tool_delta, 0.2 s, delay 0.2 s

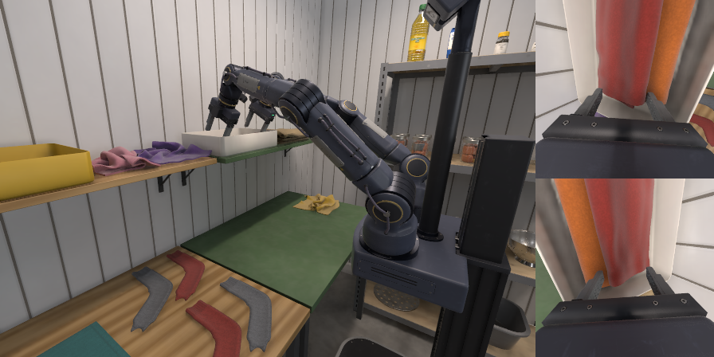R -62 93 1153, -41 87 29, -71 -50 50, 77. L -193 95 968, -40 87 29, 71 49 -51, 80. Base. Camera 585, 0 27 96, 100 -1 0

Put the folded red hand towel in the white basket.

R500514488492500500507 L500486487508499500505 B500500500
